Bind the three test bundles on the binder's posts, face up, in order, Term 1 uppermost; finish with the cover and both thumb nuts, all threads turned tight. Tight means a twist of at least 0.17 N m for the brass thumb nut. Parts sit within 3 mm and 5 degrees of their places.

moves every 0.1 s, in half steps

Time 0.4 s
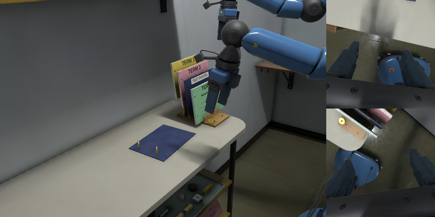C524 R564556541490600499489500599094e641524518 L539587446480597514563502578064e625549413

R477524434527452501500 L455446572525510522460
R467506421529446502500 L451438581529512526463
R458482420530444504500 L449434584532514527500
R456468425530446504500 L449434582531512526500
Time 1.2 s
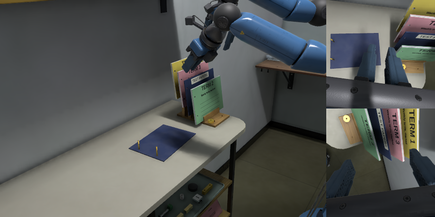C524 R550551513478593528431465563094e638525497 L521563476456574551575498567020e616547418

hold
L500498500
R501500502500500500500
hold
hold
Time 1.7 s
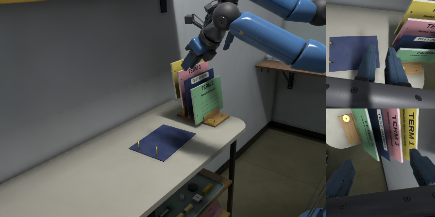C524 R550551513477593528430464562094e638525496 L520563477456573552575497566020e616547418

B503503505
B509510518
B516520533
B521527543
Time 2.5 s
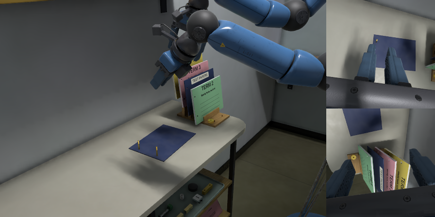C524 R517552479474593524420465548094e610525481 L494564438448573544562496579020e602547400

hold
hold
hold
hold
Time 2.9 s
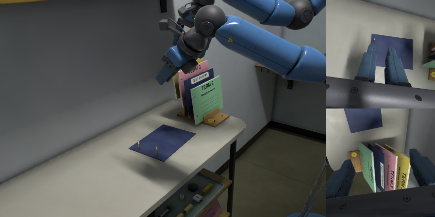C524 R522550483472593523420464549094e610525481 L499562442447573544562498578020e602547400

L488508493
hold
hold
hold
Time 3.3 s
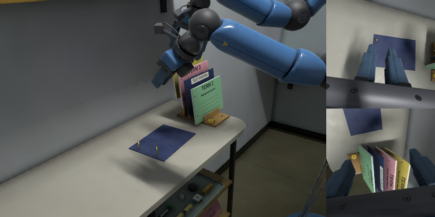C524 R519551481473593524420465548094e609525481 L496563440448573544562497579020e602547399

R509496504
B500500500
R500504500 L500504500
R495514497e500512500 L495516497e500512500
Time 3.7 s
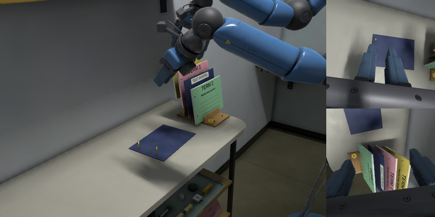C524 R520551481473593523420464549094e609525481 L498563441448573544562498578020e602547399

R495524497e498526500 L495526497e500526500
R500532500e498536500 L500532498e498536500
R502538501e500540500 L502538501e500540500
R503548503e502544501 L503546503e502542500
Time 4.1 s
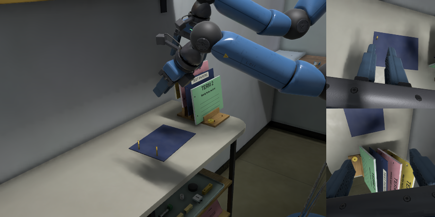C524 R520560481473593523420465548094e609532481 L497572440448573544562497579020e602554399

R502550501e502544501 L502550501e504542499
R500544500e502542500 L500544500e502540500
R498540499e500540500 L500540498e500540500
R500540498e500540500 L500540498e500540500
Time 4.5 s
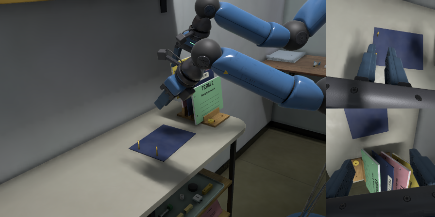C524 R520570481473593523420465548094e610542481 L497582440448573544562497579020e602563399

R500536500e500540500 L500538500e500540500
R500538500e500540500 L500538500e500540500
R500540500e500540500 L502540500e500540500
R502540500e500540500 L502538500e500540500
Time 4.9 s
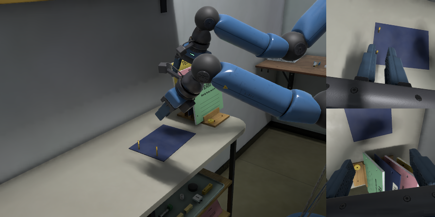C524 R520579481473593523420464548094e610550481 L497591440448573544562497578020e602572399

R502538500e500540500 L500538500e500540500
R500536500e500540500 L500536500e498540500
R500538500e500540500 L500538500e498540500
R500538500e500540500 L500538500e500540500
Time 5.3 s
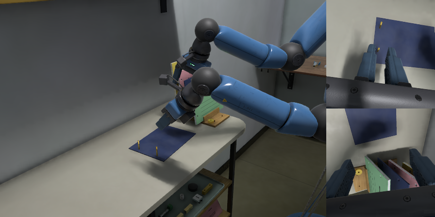C524 R520588481473593523420464548094e610559481 L497600440448573544562497579020e602581399

R500538500e500540500 L500538500e500540500
R500540500e500540500 L500540500e500540500
R500540500e500540500 L500540500e500540500
R500538500e500540500 L502538500e500540500
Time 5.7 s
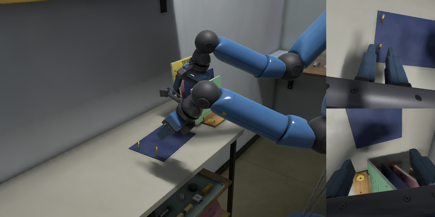C524 R520597481473593523420465548094e610568481 L497609440448573544562497579020e602590399

R500538500e500540500 L502538500e500540500
R502536500e500540500 L500536500e498540500
R502530500e498538499 L500530500e496540501
R500518500e498526499 L500518500e496528501
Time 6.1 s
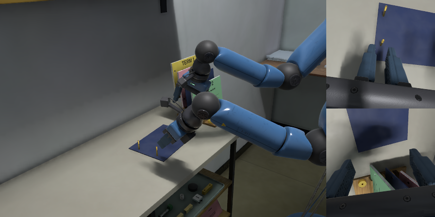C524 R520604481473593523420464548094e609577481 L497616440448573544562497579020e602599399

R500506500 Le498512500
hold
hold
L496508509499502502500
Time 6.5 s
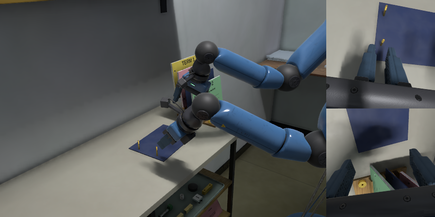C524 R520604481473593523420464548094e609578481 L497616440447573544562498578020e601601399

L490512519499506504500
L490512517499506504500
L493510512499504504500
L496504507
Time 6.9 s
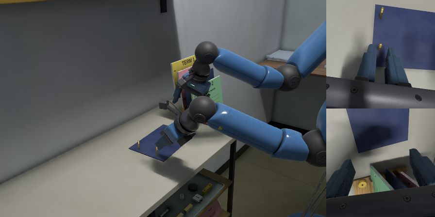C524 R520604481473593523420465548094e609578481 L495619444447572545565500576020e601600400

hold
L500500500
hold
L500502500
L493508506
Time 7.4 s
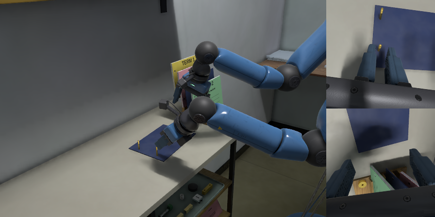C524 R520604481473593523420465548094e609578481 L495619444447572545565500576020e601600400

L486518512
L483522514
L483524514
L485522514
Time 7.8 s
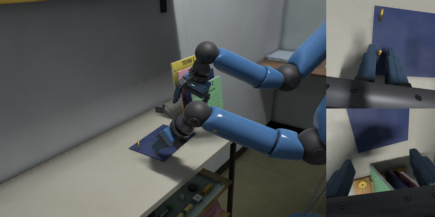C524 R520604481473593523420465548094e609578481 L491624447447572545565500576020e598599401

L488516511
L493508506
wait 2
L502500500500500500480
hold
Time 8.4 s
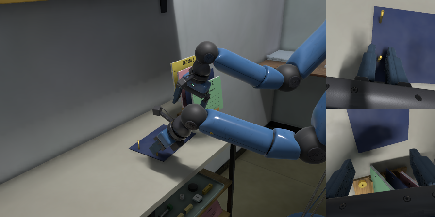C524 R520604481473593523420464548094e609578481 L489626448447572545565500576020e597599402

hold
hold
hold
hold
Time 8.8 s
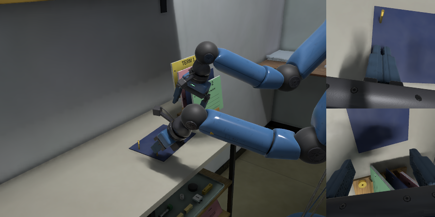C524 R520604481473593523420465548094e609578481 L490626448447572545565500576004e597599402

hold
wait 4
L500500490
L497500478
L496500466
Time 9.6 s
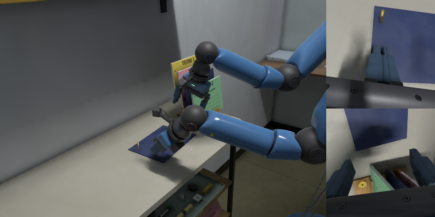C524 R520604481473593523420465548094e609578481 L489626445447572545565500576004e597599401

L494500458
L493500452
L492500450
L495500452
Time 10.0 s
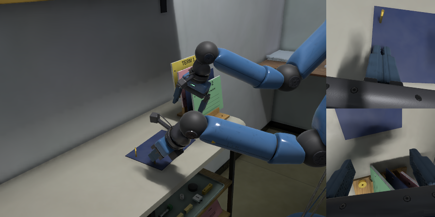C524 R520604481473593523420465548094e609578481 L488626435447572545565500576004e597599398

L495500452
L493500452
L493500452
L493500452
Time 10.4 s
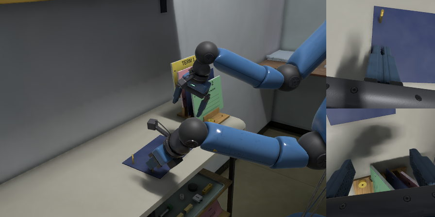C524 R520604481473593523420465548094e609578481 L486626424447572545565500576004e596599396

R500500500 L493500452
L493500454
L496500458
L496500466
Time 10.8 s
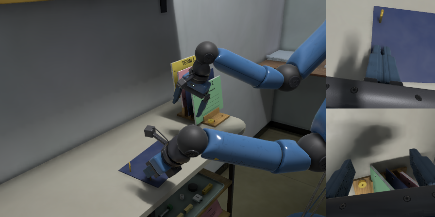C524 R520604481473593523420464548094e609578481 L485626415447572545565500576004e595599393

L496500476
L497500488
L499500496
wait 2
L500500500500500500516
hold
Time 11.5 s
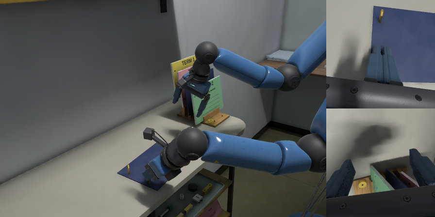C524 R520604481473593523420464548094e609578481 L485626413447572545565500576004e594598392

hold
hold
hold
hold
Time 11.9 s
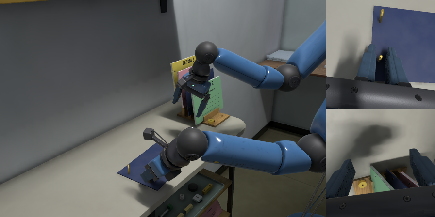C524 R520604481473593523420465548094e609578481 L485626413447572545565500576020e594598392

R513500501498492500460 L505492495
R532500507496476501460 L514480488
R557502515494458501460 L518466488500506500540
R579502522493442504500 L512456491498518500540
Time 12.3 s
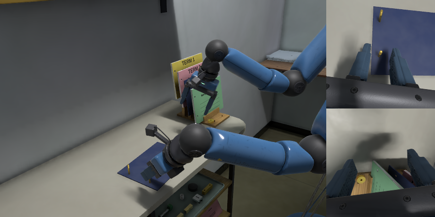C524 R529605483467594513411465529080e616585484 L487621410449572547568500574041e595599391

R590504532490432509460 L492446502496536499540
R590504542491432513460 L467438518496552499540
R584506550492434516460 L453434528498562499531
R580506559491438521472 L450428531498564500500
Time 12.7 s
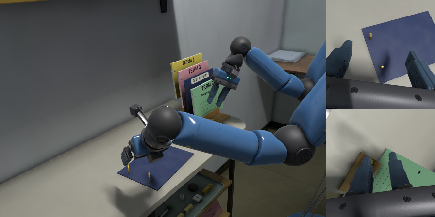C524 R548605493457589487412455486022e637597493 L480607414471573562591502541094e576590388

R574504567492444525500 L456426529499560502500
R569504572493448530500 L466430529501554504500
R560504580494452534500 L475440523503544503500
R552504586495456538500 L485456514503530503500
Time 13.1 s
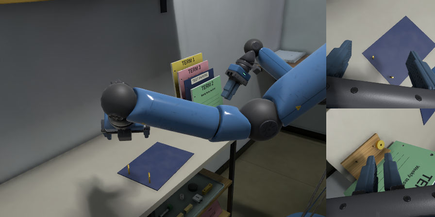C524 R563606510446576463437435459016e655602499 L473593420494572569600504504094e555571387

R542504589498460542500 L492474508502516501500
R535504593499464548500 L497490503500506502500
R525500595500466553500
R515498597504468559500
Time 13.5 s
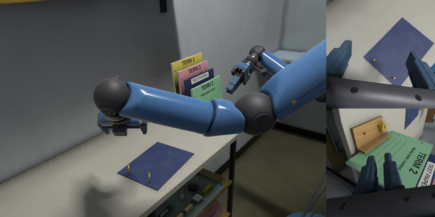C524 R569607530434552446479418447016e659602504 L472591421497572570600505499094e552567387

R506496593507472564500
R496494585508478568500
R487490573509482570500
R479486558511486571500
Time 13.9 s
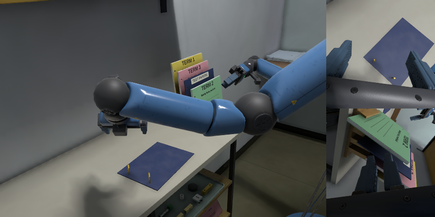C524 R568605548425517436531424443016e655599517 L472591421497572570600505500094e552567387

R472484546514490575500
R467484533516494576500
R463482517516498574500
R461480501515500572500
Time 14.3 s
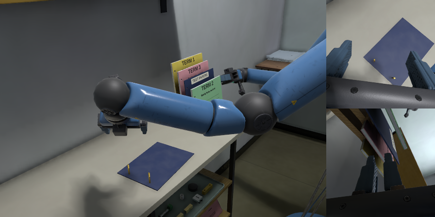C524 R561601555428481433568460439016e647592528 L472591421497572570600505500094e552567387

R466482494513504563500
R473488492511506545500
R486492493506504525500
R495496497
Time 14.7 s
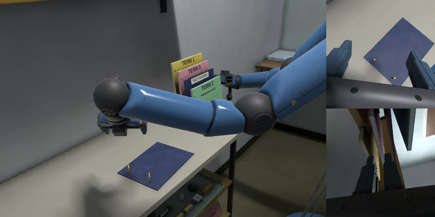C524 R556598553434465433574485435016e639586534 L472591421497572570600505500094e552567387

hold
hold
R491494488
R482488478
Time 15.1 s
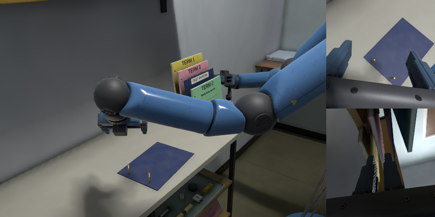C524 R554598551434465433574484435016e638587534 L472591421497572570600505500094e552567387

R477486475500498502500
R477486475
R478488477500500500500
R483490479
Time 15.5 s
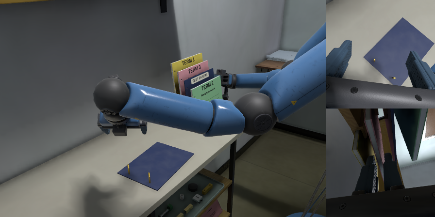C524 R549595546435465432575485436016e637588530 L472591421497572570600505500094e552567387

R489494488
hold
hold
R502500501500500500484
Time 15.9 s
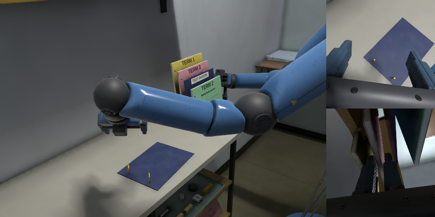C524 R548594545435465433575485436016e637589529 L472591421497572570600505500094e552567387

hold
hold
hold
hold
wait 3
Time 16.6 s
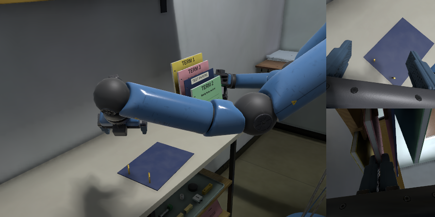C524 R548594545435465433575485436008e637589529 L472591421497572570600505500094e552567387

R498480500
R494458501
R490436502
R488420503
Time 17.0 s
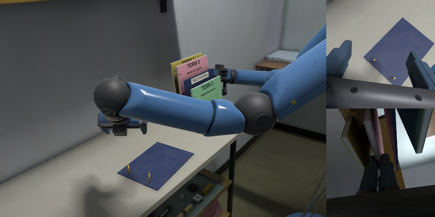C524 R547586546435466432575485436008e638589528 L472591421497572570600505500094e552567387

R486412503
R486410501
R486410501
R486410503
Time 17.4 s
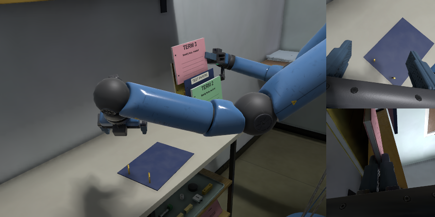C524 R544567546435465432575485436008e637589528 L472591421497572570600505500094e552567387

R486410503
R485412499
R488424484494500491500
R489446464487500480500
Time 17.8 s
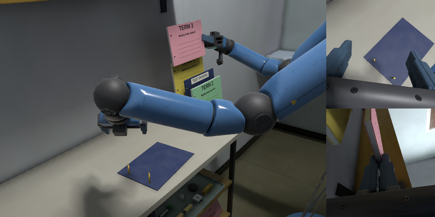C524 R541548545434466433574482436008e634587529 L472591421497572570600505500094e552567387

R492488434479500472500
R497528412471498466500
R497548402468498462500
R493552403468498462500
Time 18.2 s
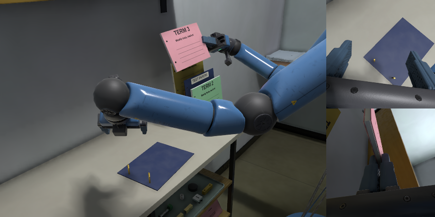C524 R539552528426472439566452443008e641595516 L472591421497572570600505500094e552567387

R492556405469496464500
R488558408469496466500
R484560409469496466500
R482560410472496468500
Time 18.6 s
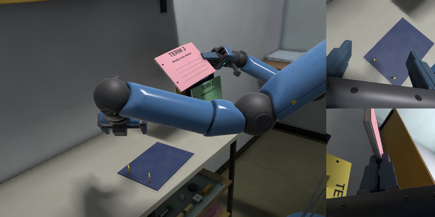C524 R536564507421479443550424459008e650600504 L472591421497572570600505500094e552567387

R479562411474496467500
R475564413474496469500
R472566416475496471500
R466568420477496471500
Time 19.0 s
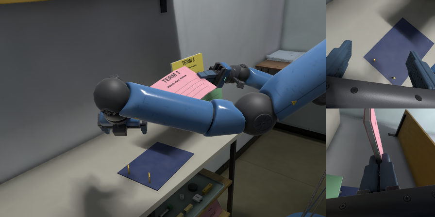C524 R530579488418486444531408477008e654602497 L472591421497572570600505500094e552567387

R461570423479496472500
R456572426480498476500
R451574432482498478500
R446572439485496479500
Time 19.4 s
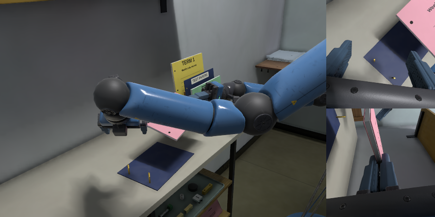C524 R521595471417494445512401492008e649601494 L472591421497572570600505500094e552567387

R442568448490496482500
R442564456492498485500
R452548470493500489500
R467530483497500495500
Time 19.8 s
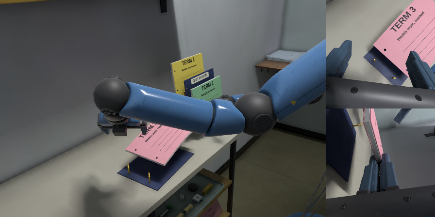C524 R509609461418500443501400500008e637597493 L472591421497572570600505500094e552567387

R484514494500498498500
R496502499
hold
hold
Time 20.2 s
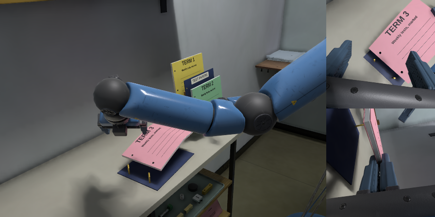C524 R507611460418501443499400500008e634596492 L472591421497572570600505500094e552567387

hold
hold
R496502493
R490506484
R487508479498502500500
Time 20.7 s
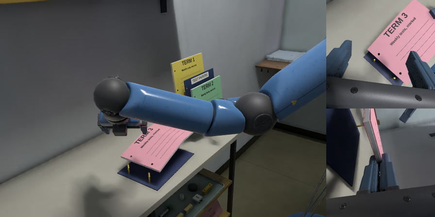C524 R506612459418501443499400500008e632595492 L472591421497572570600505500094e552567387

R486508477
R490510486
R497510495
R502510500
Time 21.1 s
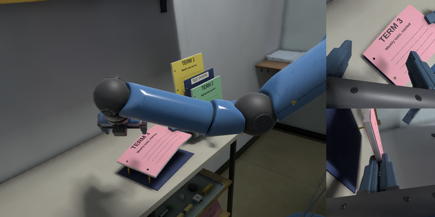C524 R504614455417500444499400500008e630594491 L472591421497572570600505500094e552567387

R502512500
R502514501
R502512501
hold
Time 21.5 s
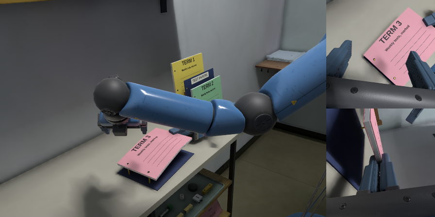C524 R504617456418500443499400500008e629593491 L472591421497572570600505500094e552567387

R500500500
hold
hold
R500498500500500500519
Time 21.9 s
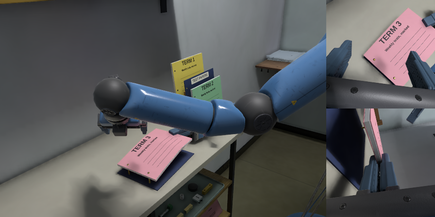C524 R504617456418501443499400500008e629593491 L472591421497572570600505500094e552567387

hold
hold
hold
hold
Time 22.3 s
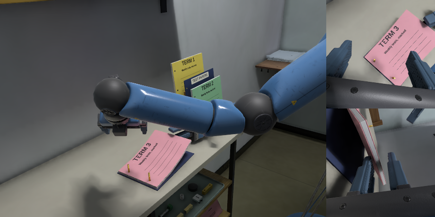C524 R504617456418501443499400500027e629593491 L472591421497572570600505500094e552567387

hold
R502502500501500498500
R502508500506500492500
R500512500510500489500
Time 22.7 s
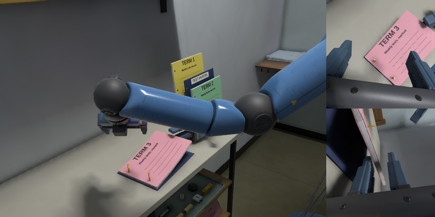C524 R504618456418505444496400497027e629593491 L472591421497572570600505500094e552567387

R500516500509500486500
R500516500508500484500
R500518502511500485500
R500516502511500485500
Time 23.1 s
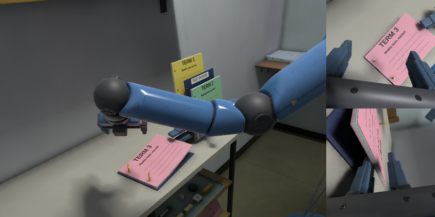C524 R504623456419519444484402489027e629594491 L472591421497572570600505500094e552567387

R500516502511500485500
R501514506511500485500
R507512511509500486500
R518504522506500490500
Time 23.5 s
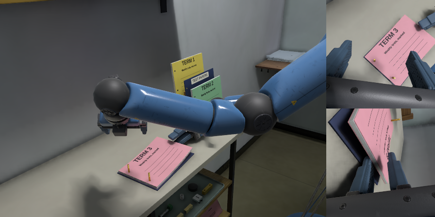C524 R505625458422532446474405482027e629593491 L472591421497572570600505500094e552567387

R530486532
R546468536503498503490
R560456537505494513500
R574456536508490523500
